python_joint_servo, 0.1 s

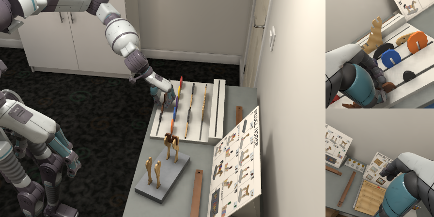R joints 79 78 -41 110 78 -86 28, 599 -479 532, 1 0 -100, 100 0 1, 119, tips 21 -14 152, 30 130 154, 6 130 155. L joints 49 66 -68 112 25 -56 71, 611 349 39, 4 0 -100, -99 -14 -4, 15, tips 21 -40 154, 33 -76 155, 9 -76 154. Torso joints 559. Base. Camera 1032 -919 1152, -24 72 -65, 95 30 -2
right.servo_j([1.381, 1.359, -0.718, 1.920, 1.359, -1.504, 0.485])
right.gripper.move(0.119)
right.move_thumb(0.021, -0.014, 0.152)
right.move_index(0.030, 0.130, 0.154)
right.move_middle(0.006, 0.130, 0.155)
left.servo_j([0.860, 1.147, -1.192, 1.951, 0.429, -0.975, 1.235])
left.gripper.move(0.015)
left.move_thumb(0.021, -0.040, 0.154)
left.move_index(0.033, -0.076, 0.155)
left.move_middle(0.009, -0.076, 0.154)
torso.move(0.559)
base.move(0.000, 0.000, 0.000)

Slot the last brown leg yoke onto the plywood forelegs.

left.servo_j([0.859, 1.146, -1.192, 1.950, 0.427, -0.974, 1.236])
left.gripper.move(0.009)
left.move_thumb(0.022, -0.045, 0.154)
left.move_index(0.034, -0.072, 0.155)
left.move_middle(0.009, -0.073, 0.154)
